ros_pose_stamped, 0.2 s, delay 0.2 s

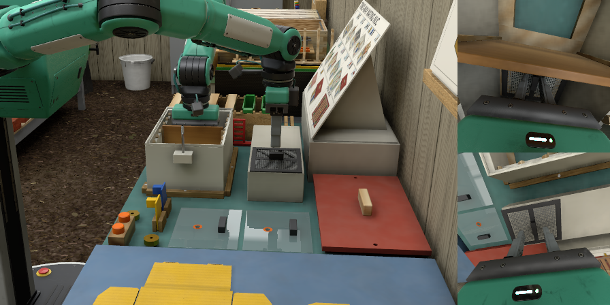R 656 -179 903, 0 -1 -100, 1 100 -1, 40. L 461 -28 803, 0 0 -100, -100 0 0, 25. Base. Camera 649 -1402 1344, -7 93 -36, 100 8 0
right_pose: {position: {x: 0.6562, y: -0.1794, z: 0.9026}, orientation: {x: -0.004, y: -1.000, z: 0.003, w: 0.001}}
right_gripper: {position: 0.0399}
left_pose: {position: {x: 0.4606, y: -0.0276, z: 0.8030}, orientation: {x: -0.706, y: 0.708, z: 0.001, w: 0.002}}
left_gripper: {position: 0.0248}
base: {forward: 0.0000, left: 0.0000, turn_left: 0.000}

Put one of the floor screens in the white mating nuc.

right_pose: {position: {x: 0.6575, y: -0.1793, z: 0.8684}, orientation: {x: 0.000, y: -1.000, z: 0.003, w: 0.002}}
left_pose: {position: {x: 0.4612, y: -0.0266, z: 0.8032}, orientation: {x: -0.706, y: 0.708, z: 0.001, w: 0.002}}
base: {forward: 0.0001, left: 0.0000, turn_left: 0.000}
